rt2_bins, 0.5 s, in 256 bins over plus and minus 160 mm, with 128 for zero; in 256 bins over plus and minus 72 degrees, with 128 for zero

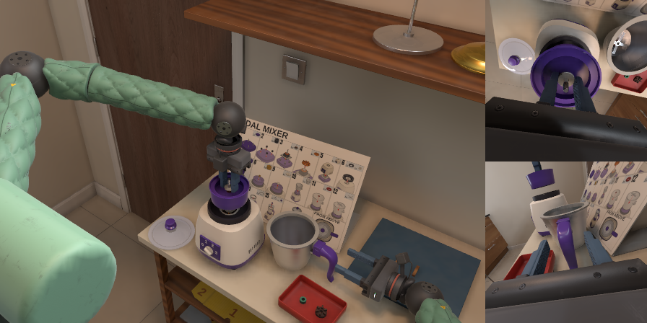R 773 -132 103, -1 100 -4, 100 1 0, 59. L 695 201 241, 0 0 -100, 4 -100 0, 26. Base. Camera -12 -413 1039, 62 50 -61, 63 -78 0

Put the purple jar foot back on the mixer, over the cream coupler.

0 128 128 128 128 128 128 117 127 130 108 128 128 128 255 128 128 128
